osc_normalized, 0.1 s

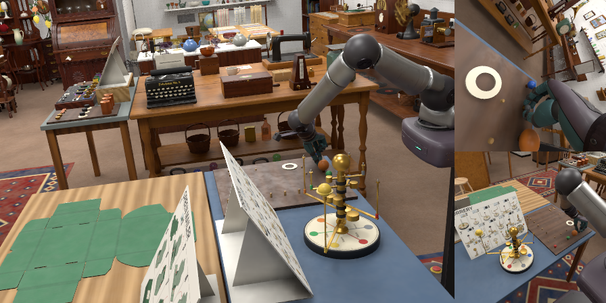R 413 -186 32, -33 9 -94, -26 -97 0, 10, tips 15 34 125, 24 58 126, 7 59 125, -10 40 66, -22 39 60. Base. Camera 773 1422 736, -1 -93 -36, -99 5 -9

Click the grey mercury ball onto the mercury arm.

[0.000, -0.005, 0.025, 0.000, 0.000, 0.000, 1.00, 0.000, -0.007, 0.004, 0.000, 0.000, 0.000, 0.000, 0.000, 0.000, 0.000, 0.000, 0.000, 0.000, 0.000, 0.000, 0.000, 0.000, 0.000]
